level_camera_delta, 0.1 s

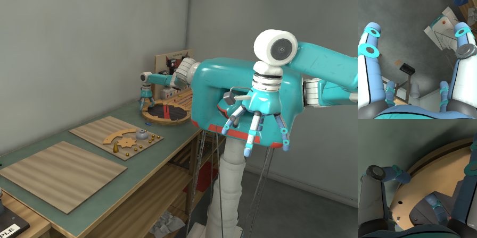R -194 613 1582, 0 100 -2, 95 -1 -31, 35, tips 0 -22 111, 91 0 112, 0 26 111, -87 0 116. L 200 261 506, 0 100 0, -89 0 46, 126, tips 0 73 123, 73 0 123, 0 -73 123, -73 0 123. Base. Camera 1504, 3 40 92, 100 -7 0

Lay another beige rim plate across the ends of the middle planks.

R501506500500500500485t500506496i495500504m500487493r502500501 L500500500 B500500500
